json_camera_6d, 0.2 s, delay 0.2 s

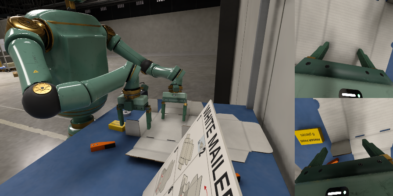R -50 107 680, 7 94 32, 93 6 -36, 110. L 124 95 803, -8 99 -6, -93 -6 35, 90. Base. Camera 377, -6 -94 -33
{"right": {"position": [-0.050, 0.107, 0.680], "rotation": [0.358, -0.324, 0.876, 0.932, 0.058, -0.359], "gripper": 0.110}, "left": {"position": [0.124, 0.095, 0.803], "rotation": [-0.347, -0.087, -0.934, -0.934, -0.057, 0.353], "gripper": 0.090}, "base": [0.000, 0.000, 0.000]}

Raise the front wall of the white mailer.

{"right": {"position": [-0.026, 0.096, 0.667], "rotation": [0.360, -0.325, 0.874, 0.931, 0.060, -0.361], "gripper": 0.110}, "left": {"position": [0.124, 0.105, 0.807], "rotation": [-0.347, -0.080, -0.935, -0.934, -0.062, 0.352], "gripper": 0.090}, "base": [0.000, 0.000, 0.000]}
